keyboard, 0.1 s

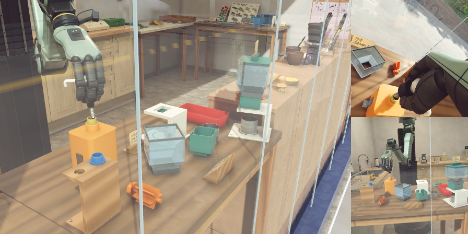R -215 263 831, 0 100 -1, 58 0 -81, 35, tips 19 28 148, 28 82 150, 5 82 150, -16 76 146. Camera 490, 0 37 93, 100 -1 0

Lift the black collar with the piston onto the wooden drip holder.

> d1 r4 s12 x15
